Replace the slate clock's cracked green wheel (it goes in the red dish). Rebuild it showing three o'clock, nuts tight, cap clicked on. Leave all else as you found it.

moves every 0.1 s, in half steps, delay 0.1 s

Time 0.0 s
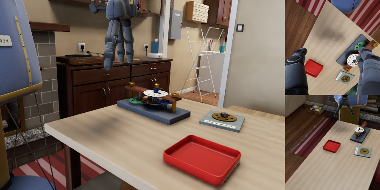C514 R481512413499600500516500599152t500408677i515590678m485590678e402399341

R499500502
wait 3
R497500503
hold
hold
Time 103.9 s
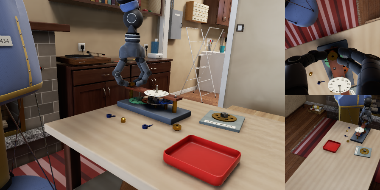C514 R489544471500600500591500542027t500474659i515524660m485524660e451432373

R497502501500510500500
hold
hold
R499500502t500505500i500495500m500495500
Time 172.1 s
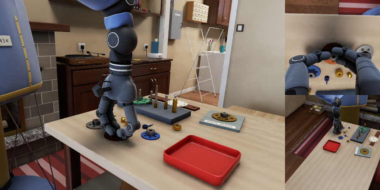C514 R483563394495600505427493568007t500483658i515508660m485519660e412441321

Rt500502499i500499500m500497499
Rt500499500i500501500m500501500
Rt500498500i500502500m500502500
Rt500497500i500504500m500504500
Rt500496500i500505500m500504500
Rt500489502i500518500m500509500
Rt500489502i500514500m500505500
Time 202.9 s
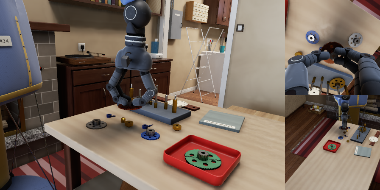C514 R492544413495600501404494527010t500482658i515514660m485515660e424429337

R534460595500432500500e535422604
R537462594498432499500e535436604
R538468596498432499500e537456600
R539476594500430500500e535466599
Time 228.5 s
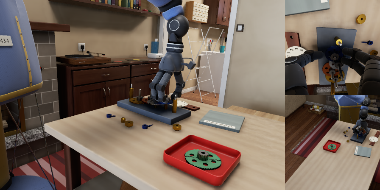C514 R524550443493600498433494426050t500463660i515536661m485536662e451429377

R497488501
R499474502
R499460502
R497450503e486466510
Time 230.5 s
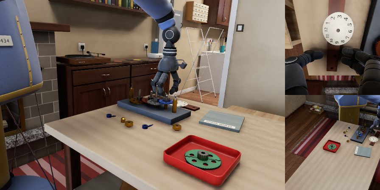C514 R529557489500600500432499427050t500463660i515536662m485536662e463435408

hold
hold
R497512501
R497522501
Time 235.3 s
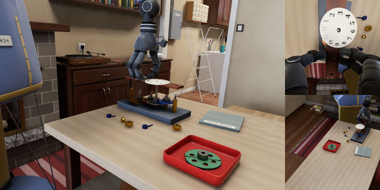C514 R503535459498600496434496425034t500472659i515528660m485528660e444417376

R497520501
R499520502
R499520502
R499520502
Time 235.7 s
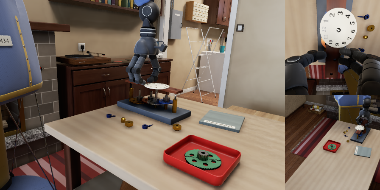C514 R503539459498600496433496426034t500472659i515528660m485528660e446419376

R497518501
R497514503
R497512503
R499510502
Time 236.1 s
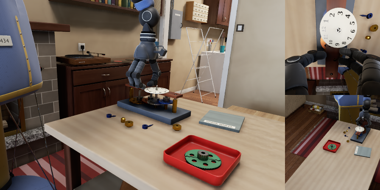C514 R503543459498600496433496425034t500472659i515528660m485528660e447422376

R499510502
R497508501
R497506501
R499504502
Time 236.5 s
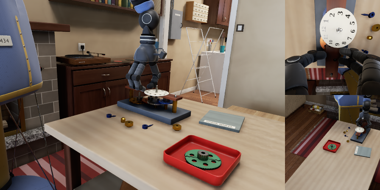C514 R503545459498600496433496425034t500472659i515528660m485528660e448423376

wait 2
Rt500510495i500491496m500491497
Rt500504498i500497499m500497499
Rt500499500i500501500m500501500
Rt500498500i500502500m500502500
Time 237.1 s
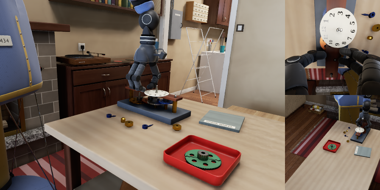C514 R503545459498600496433496425034t500472659i515528660m485528660e448423376

Rt500496500i500504500m500504500
Rt500495500i500505500m500505500
Rt500493502i500506502m500506503
Rt500495501i500504501m500504501
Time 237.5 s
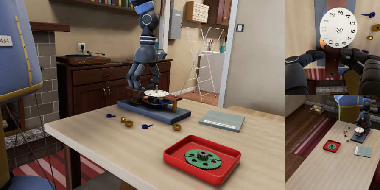C514 R503546459498600496433496425041t500468659i515531660m485532660e448423376

Rt500497501m500502501
hold
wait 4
R497498501
R497492501
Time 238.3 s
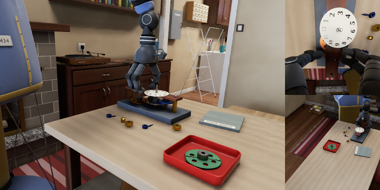C514 R503546459498600496433496425050t500463660i515535661m485535662e448423376

R497484501
R497476497
R495472485e481478487
R488472457e467478461
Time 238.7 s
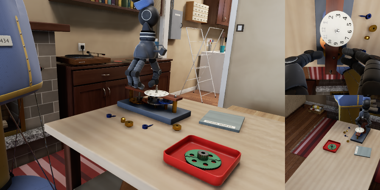C514 R502541457498600496433496425050t500463660i515535661m485535662e447421375

R480474429503502499500e456484433
R476486411e448492418
R475498404503502499500
R474510406
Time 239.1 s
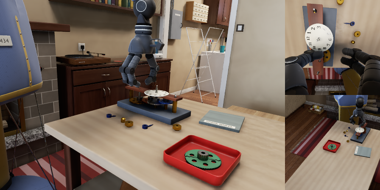C514 R498537441499600498433498426050t500463660i515535661m485535662e437418362

R476520407500502500500
R478536414500502500500e457522430
R479550422502500501500e461528435
R483560439
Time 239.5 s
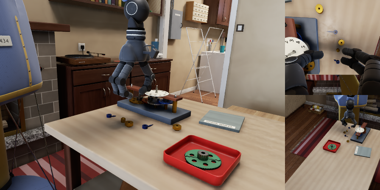C514 R493543420500600499432499427050t500463660i515535661m485535662e427422344

R488564457500502500500
R494554481
R496538494
R497520501
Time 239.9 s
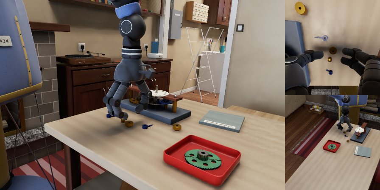C514 R491555412499600500431500427050t500463660i515535661m485535662e424431336

hold
hold
R499510502t500504499i500496499m500496499
R501520503t500505499i500495499m500495499
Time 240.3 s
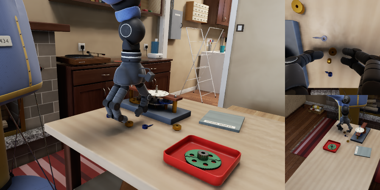C514 R491557412500600500431500427050t500463660i515535661m485535662e424432336

R501526503t500505499
R499528504t500502499i500494499m500494499e506508500
R499522504t500505499i500494499m500494499
R499514504t500503499i500499499m500498499
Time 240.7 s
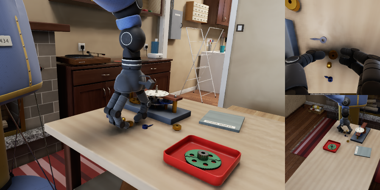C514 R491563412499600500431500427038t500468659i515529660m485529660e426434336

Rt500507497i500497498m500497498
Rt500499500i500499500m500499500
Rt500503499i500495499m500496499
Rt500500501i500499501m500500501
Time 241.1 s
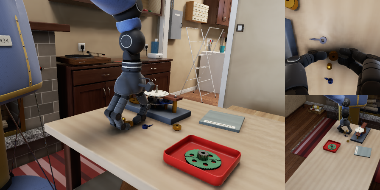C514 R491564412500600500431500427031t500472658i515526659m485526659e427435336

Rt500503500i500499500m500498500
Rt500503501i500496501m500496501
Rt500504501i500496501
Rt500504501i500496501m500496501
Rt500503500i500495500m500495500
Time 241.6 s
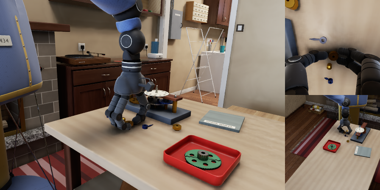C514 R491564412500600500431500427025t500476658i515523660m485523660e427435336

R499502502t500503500i500495500m500495500
Rt500498500i500495500m500500499
Ri500499500
Rt500502499i500499499m500497499
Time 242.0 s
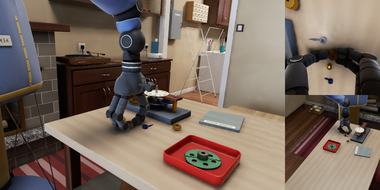C514 R491564412500600500431500427017t500478659i515517660m485519661e427435336

Rt500506497i500498498m500495498
R497498501t500504498m500496499
R497492501t500503498
R499482504501498498500t500504499i500497499m500496499
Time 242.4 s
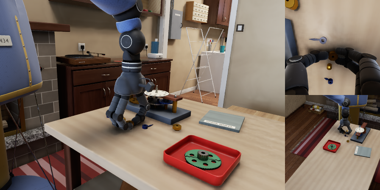C514 R491564412500600500431500427016t500479658i515516659m485518660e427435336

R498470512501490498500t500504498
R498460525500480500500t500505498m500495498
R496452552497460501500i500496499m500494498
R496448577498438499500t500505498e517448553
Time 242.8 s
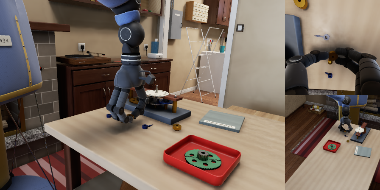C514 R491558415500600501437501422016t500479658i515516659m485518660e426432337

R495450592500424500500t500506497m500494497e520446562
R494454595500418500500t500507497i500495498m500493497e523452567
R495462598500418500500e526456571
R494466600500416500500e524458574
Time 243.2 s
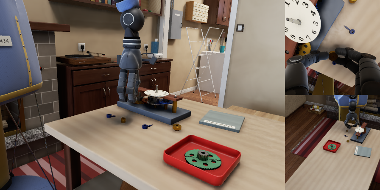C514 R490547433501600500488500401015t500479658i515516660m485517660e431421351

R494470602500414500500e524460576
R493472604500414500500e521462578
R495478598500418500500e519468577
R495486587500426500500e516474569
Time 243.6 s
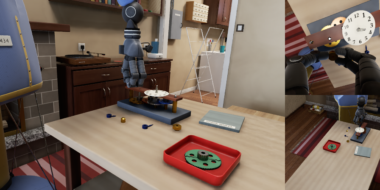C514 R490541453500600500544499410015t500479658i515515660m485517660e437411370

R494496564502446501500e512484549
R496504541502466501500
R498506518502484501500
Rt500505498i500496498m500494497
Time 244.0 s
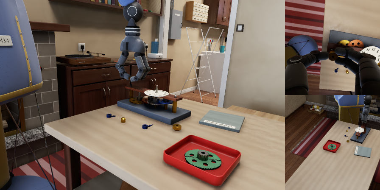C514 R489538470500600500583500444015t500479658i515515660m485517660e441407382

R499500502500500500500t500504499i500497499
R499500504
R499502504t500505498
R499506504m500495498
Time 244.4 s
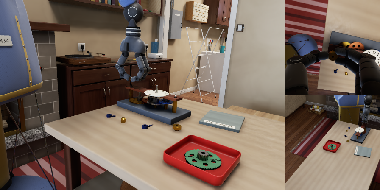C514 R489539471500600500584500446015t500479659i515515660m485517660e441407383

R498510506
R498512506
R499512504
R499512502
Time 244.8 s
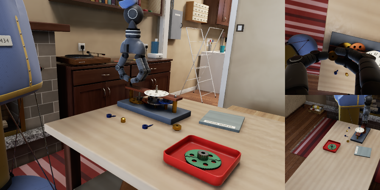C514 R489540471500600500584500446015t500479659i515516660m485517660e442408383

R497512501
R497510501
R497512501500502500500m500494497
R499508502500522500500t500506498i500496498
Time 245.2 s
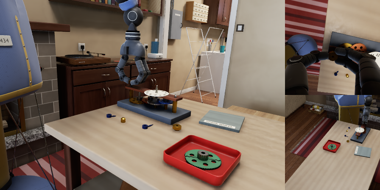C514 R489542471500600500584500446015t500479659i515516660m485517660e443410383

R499502504500546500500t500506497
R501500504500568500500t500507497i500496498m500493497
R501500504500584500500e508520490
R500502506500592500500
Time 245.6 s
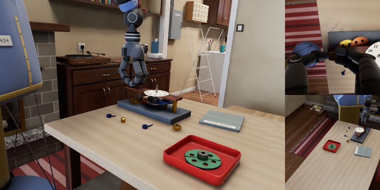C514 R489543471500600500562500422015t500479659i515515660m485517660e444413381

R500500506500594500500
R501500504500594500500e508522490
R501502504500594500500
R500502506500594500500
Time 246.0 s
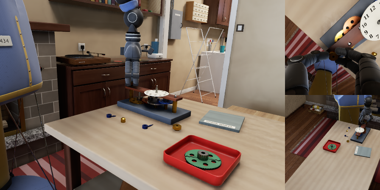C514 R489543471500600500496500400014t500480658i515516660m485518660e446419379

R502500507500594500500e509520493
R502502505500594500500
R501502504500594500500i500494498m500491496
R502500505500594500500e506520494
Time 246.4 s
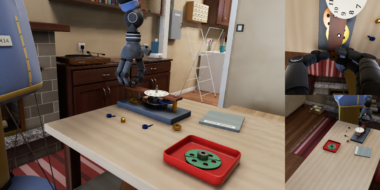C514 R490543471500600500431500428014t500481658i515517660m485518660e449424376

R502502507500594500500
R502500507500594500500
R502500505500594500500e508518496
R502502505500594500500
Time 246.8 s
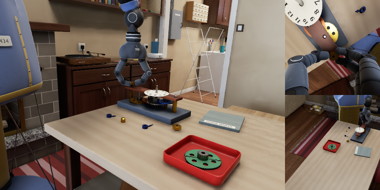C514 R490543471500600500400500491014t500481658i515517660m485518660e450430374

R501500504500594500500e506516496
R502500505500594500500
R502502505500594500500
R502500505500594500500e504516495
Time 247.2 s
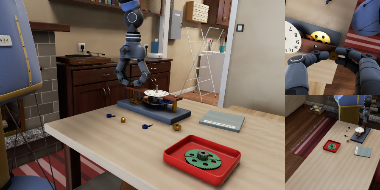C514 R490543471500600500419500559014t500480658i515517660m485517660e452434373

R503500503499590502500e497492503
R503502503499588502500e494476506
R503500503500590500500
R503500503500592500500e502510494
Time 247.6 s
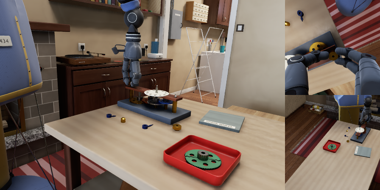C514 R489544471500600500475500597014t500480658i515516660m485517660e452434373

R502500501500592500500
R502500501500590500500e496490501
R502502501500588500500e490474503
R502500501500590500500
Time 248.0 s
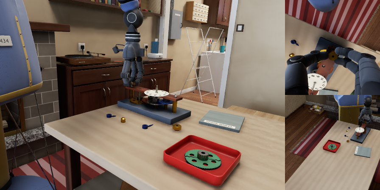C514 R489544471500600500543500590014t500479659i515515660m485516659e452435372

R502500501502594501500e501512492
R500502500502596501500
R500500500500594500500
R500500500500566500500e501510496
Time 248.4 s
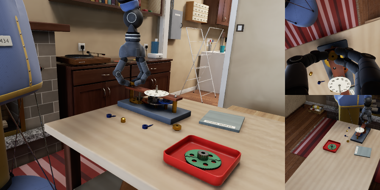C514 R489544471500600500591500541014t500479659i515515660m485516659e452436372

R500500500500526500500
R500500500500506500500
hold
Rt500506498i500497499m500495497
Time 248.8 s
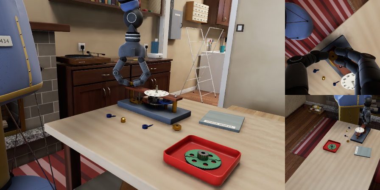C514 R489544471500600500599500512014t500479659i515515660m485516659e453438372

Rt500503499i500498500m500497499e496490499
R500502500500498500500t500499500i500501500m500501500e493480502
R500500500500488500500t500498500i500502500m500502500e493480502
R498500499500478500500t500497500i500503500m500503500
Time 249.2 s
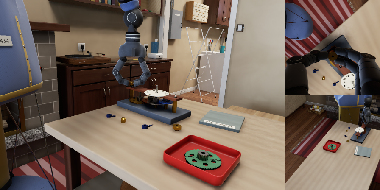C514 R489544471500600500599500513015t500478659i515515660m485516660e452436372

R498500499498454499500t500496500i500504500m500504500
R500500500498424499500t500496500i500507500m500506500e492478504
R500500500500408500500t500499499i500508499
R497500501500406500500i500505499e490476503
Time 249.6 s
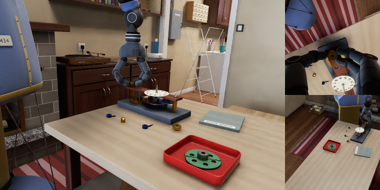C514 R489543471500600500592500539023t500474659i515519660m485520660e451433373

R499500502500406500500t500501500i500501500
R501500503500406500500
R500502500498406499500e491476507
R499500502498404499500
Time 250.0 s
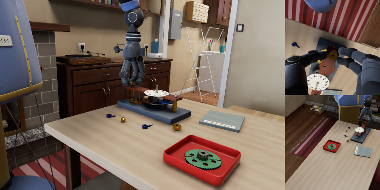C514 R489543471499600500542500591028t500474658i515525660m485524660e450429374

R499500502500404500500e488472509
R501502503500406500500
R501500503501406498500
R501500504501406498500e488472509
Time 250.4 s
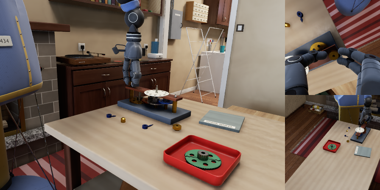C514 R490544471499600500462500592028t500474659i515524660m485524660e448423377

R499502502498406499500
R499500504498406499500
R499500504500406500500e490474511
R499500504500406500500
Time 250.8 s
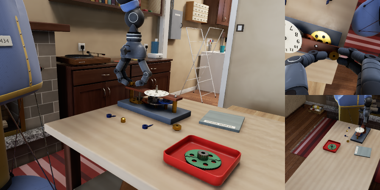C514 R490543471500600500414500551028t500474659i515524660m485524660e446417380

R499500504498406499500
R499502504500406500500e486472514
R499500504500406500500
R497500503501406498500
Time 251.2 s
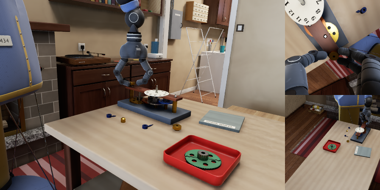C514 R490544471500600500404499472028t500474659i515524660m485524660e444411383

R497502503501406498500e486472514
R497500503500406500500
R497500503498406499500
R497500503499406497500e485472518
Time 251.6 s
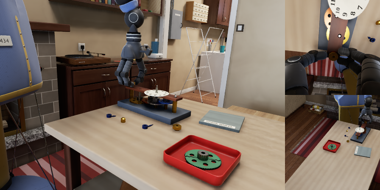C514 R490543472500600500447500415028t500474659i515524660m485524660e441405387

R497500503500406500500
R497500501500406500500e484472520
R497500501500406500500
R497500501500404500500
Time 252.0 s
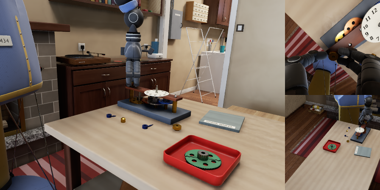C514 R489543472500600500509500400028t500474659i515524660m485524660e438399392

R497500501500404500500e484472522
R496502501498406499500
R497502501499412497500
R497502501500444500500
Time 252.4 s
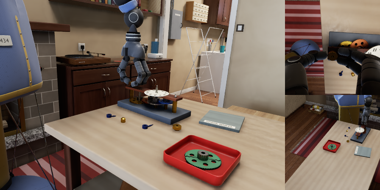C514 R489543471500600500579500439028t500474659i515524660m485524660e435393398

R498500499500480500500
hold
R499500502500500500500
hold
